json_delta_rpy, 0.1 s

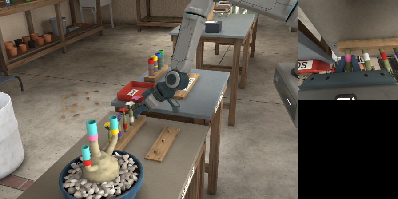R 695 -22 52, 73 -10 -67, 13 99 0, 20. Base. Camera 436 1054 620, 17 -89 -42, -98 -17 -4

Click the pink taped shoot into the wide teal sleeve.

{"arm": {"position": {"x": -0.1, "y": 0.7, "z": 4.9}, "grip": 0.00}}
